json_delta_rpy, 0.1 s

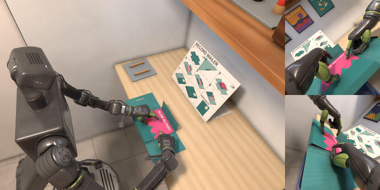R 521 -114 -11, 13 35 -93, 33 87 38, 0, tips 33 78 94, 28 110 122, 5 40 64, -10 38 59, -22 37 55. L 503 12 41, 50 -16 -85, -82 23 -53, 38, tips 14 -12 125, 15 -86 126, 6 -44 74, -10 -40 66, -21 -39 60. Base. Camera 226 -638 1062, 22 63 -75, 94 -34 -1

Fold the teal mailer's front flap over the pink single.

{"right": {"position": {"x": 0.5, "y": 1.7, "z": 2.5}}, "left": {"grip": 0.49, "thumb": {"thumb_x": 0.1, "thumb_y": 1.1, "thumb_z": -0.5}}}
